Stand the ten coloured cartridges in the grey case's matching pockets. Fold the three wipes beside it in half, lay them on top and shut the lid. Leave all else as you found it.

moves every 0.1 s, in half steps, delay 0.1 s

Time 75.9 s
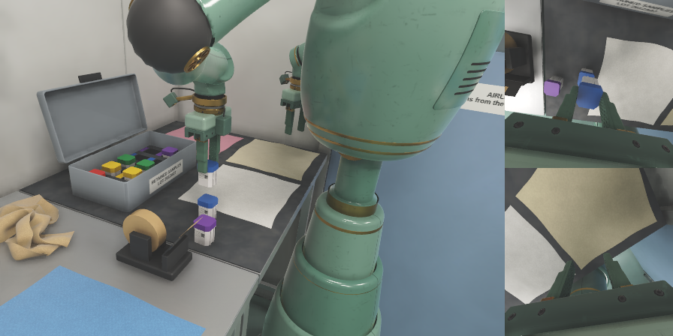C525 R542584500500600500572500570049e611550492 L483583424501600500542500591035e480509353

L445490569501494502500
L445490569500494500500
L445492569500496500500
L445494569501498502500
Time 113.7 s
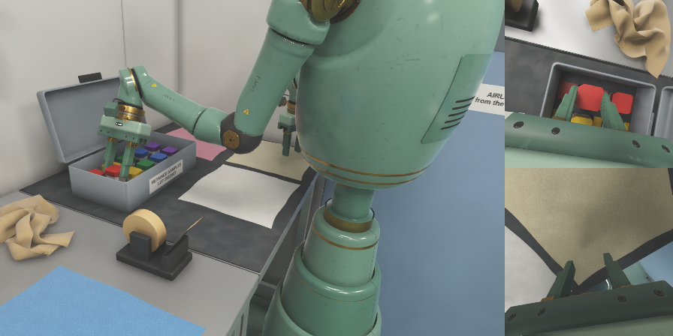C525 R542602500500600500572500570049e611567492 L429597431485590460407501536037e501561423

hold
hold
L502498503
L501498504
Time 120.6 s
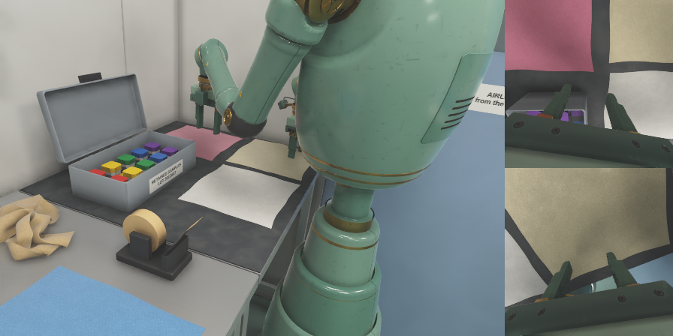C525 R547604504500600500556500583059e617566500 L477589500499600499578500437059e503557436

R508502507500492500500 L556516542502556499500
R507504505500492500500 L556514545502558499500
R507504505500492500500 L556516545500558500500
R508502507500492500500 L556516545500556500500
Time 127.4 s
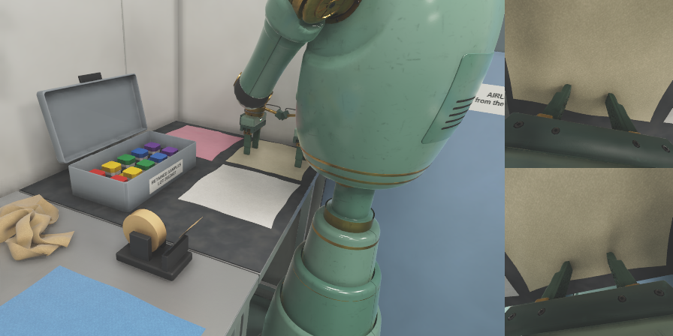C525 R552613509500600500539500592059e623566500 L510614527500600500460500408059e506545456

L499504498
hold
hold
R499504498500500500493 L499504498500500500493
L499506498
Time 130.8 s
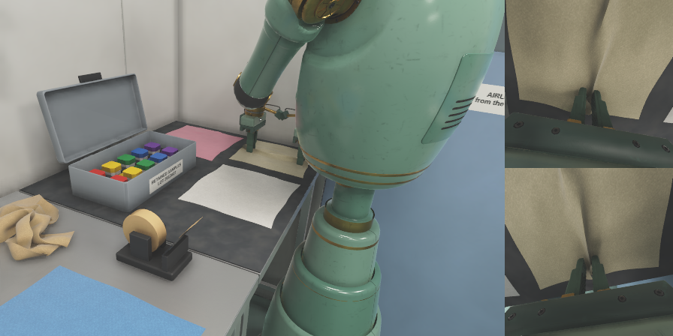C525 R552613509500600500539500592011e623566500 L510614527500600500460500408011e506545456

R503504500 L500506500
R503504500500500500496 L500506500500500500497
hold
hold
L499504498
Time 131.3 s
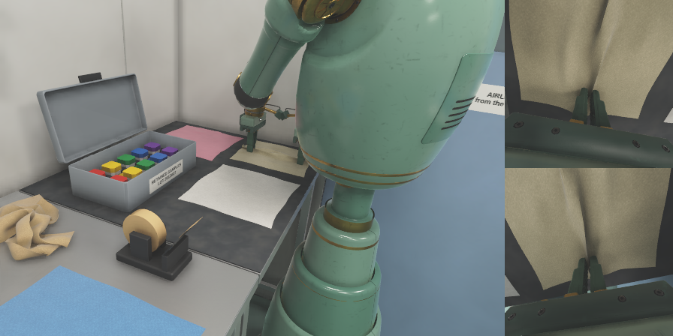C525 R552613509500600500539500592006e623566500 L510614527500600500460500408007e506545456

R500506500
L500504500500500500495
hold
R501504502 L500506500
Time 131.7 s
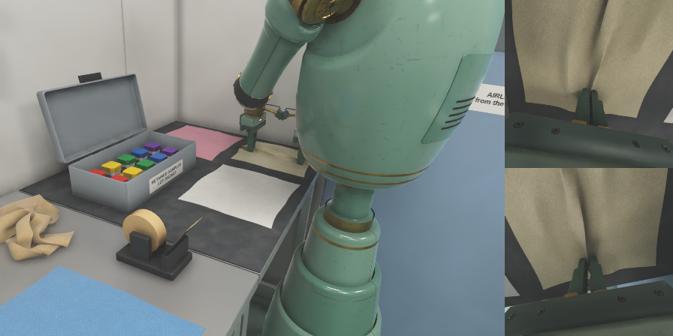C525 R552613509500600500539500592006e623566500 L510614527500600500460500408002e506545456

hold
hold
L499504498
hold
hold
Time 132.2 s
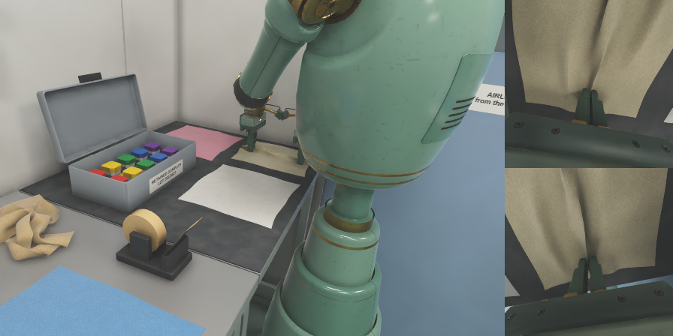C525 R552613509500600500539500592006e623566500 L510614527500600500460500408002e506545456

L500506500
hold
R503506500
hold
L499504498
hold
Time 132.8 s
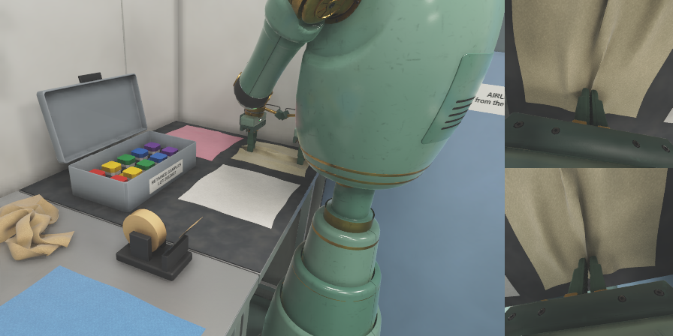C525 R552613509500600500539500592006e623566500 L510614527500600500460500408002e506545456

R500504500
hold
L500506500
hold
hold
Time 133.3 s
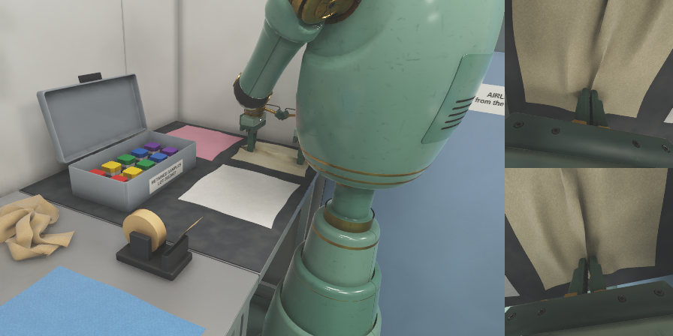C525 R552613509500600500539500592006e623566500 L510614527500600500460500408002e506545456

hold
R503506500 L499504498
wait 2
R503504500
L500506500
hold
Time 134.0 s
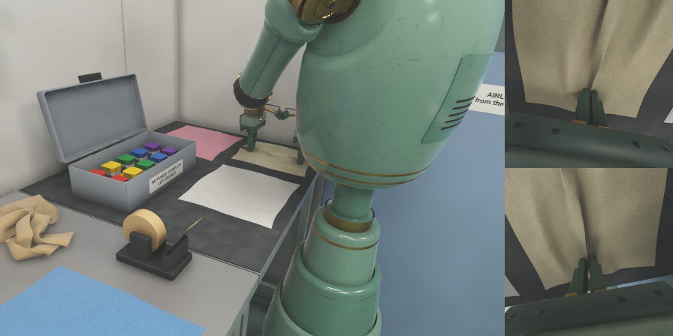C525 R552613509500600500539500592006e623566500 L510614527500600500460500408002e506545456

hold
R500506500
L499504498
hold
R503504500
hold
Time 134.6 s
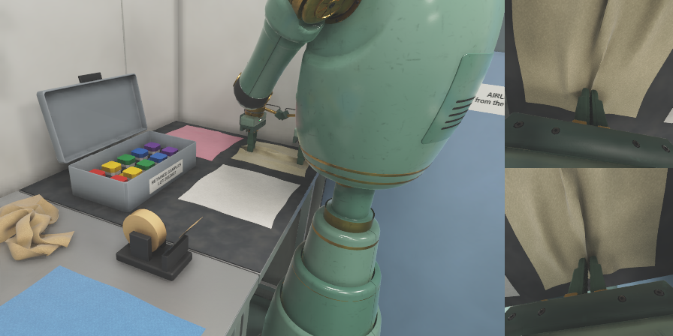C525 R552613509500600500539500592006e623566500 L510614527500600500460500408002e506545456

L500506500
hold
hold
R500506500
L499504498
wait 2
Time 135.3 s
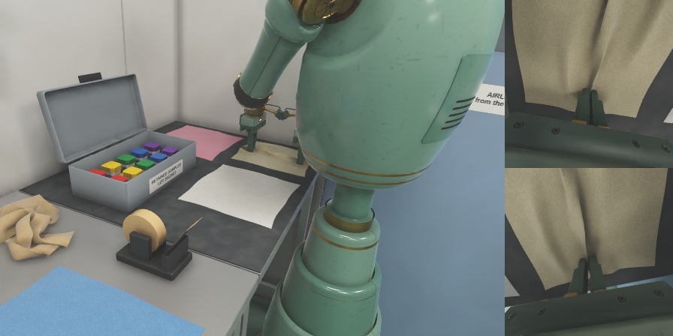C525 R552613509500600500539500592006e623566500 L510614527500600500460500408002e506545456

R503504500
L500506500
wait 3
L499504498
R500506500
hold
hold
R503504500 L500506500
hold
hold
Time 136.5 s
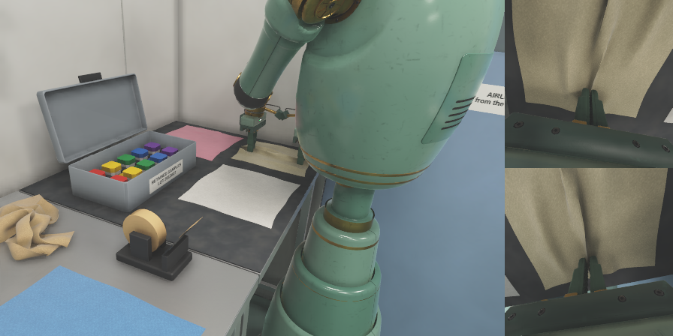C525 R552613509500600500539500592006e623566500 L510614527500600500460500408002e506545456

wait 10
R500500500500500500500
hold
R500500500500500500495
hold
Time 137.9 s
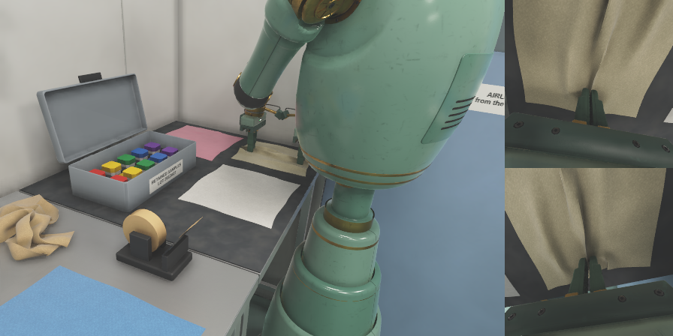C525 R552613509499600501539500592005e623566500 L510614527500600500460500408002e506545456

R500500500
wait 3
R502500499500500500511
hold
hold
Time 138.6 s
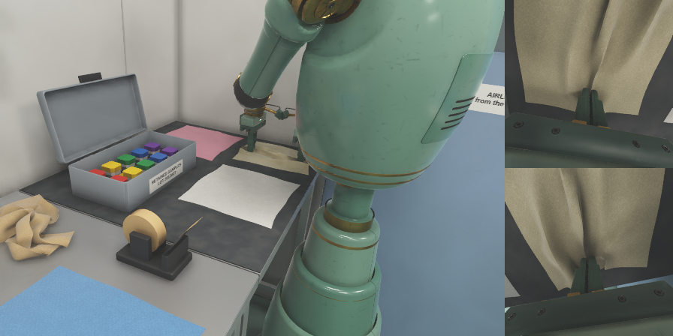C525 R552613509499600501540500592008e623566500 L510614527500600500460500408002e506545456

hold
R498500501500500500494
R498500501500500500494
R500500500500500500495
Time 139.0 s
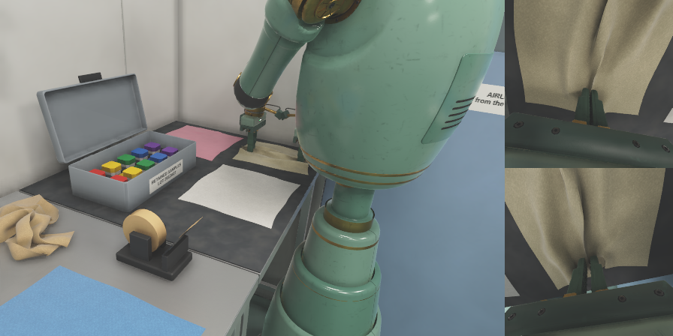C525 R552613509499600501539499592004e623566500 L510614527500600500460500408002e506545456

hold
hold
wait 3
R500494500499500498500 L499496498
R500486500 L496486498
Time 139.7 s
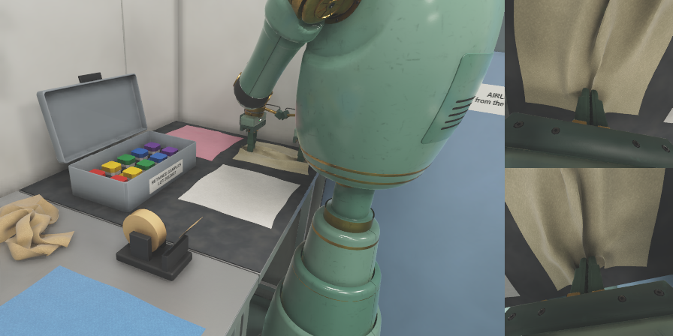C525 R552613509499600501540499592002e623566500 L510614527500600500460500408002e506545456

R498478497 L496474498
R498470494 L498466497
R496464495 L496460495
R496462495 L496460495
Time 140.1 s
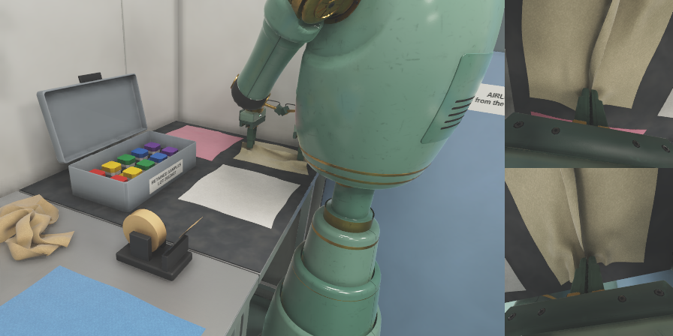C525 R551609508500600500540500592002e622566497 L509610526500600500460500408002e505546454

R496466495499500498500 L496464495
R498470497 L496468495
R498476497 L498474497
R499482498 L499480498
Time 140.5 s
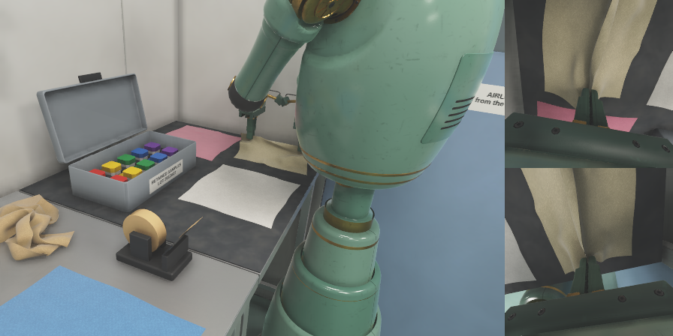C525 R550601508499600500540500592002e618567492 L508601525500600500460500408002e503547453

R499492498
R500498500 L500496500
hold
hold
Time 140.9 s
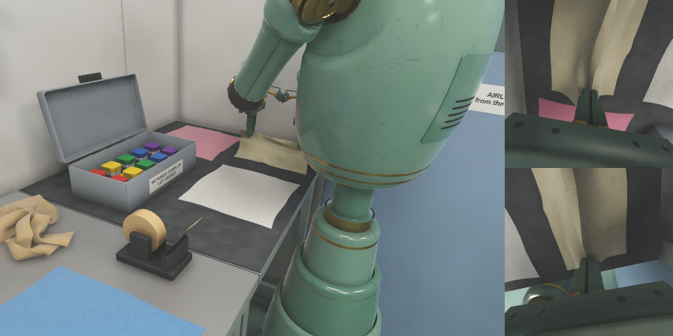C525 R550599508500600500540500592002e616567490 L508599525500600500460500408002e503546453

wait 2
R502498499
R502488499e500490503 L500490500e498488501
R499472498e500474503 L500472500e497468500
R499458498e498460497 L500456500501500502500e497454500
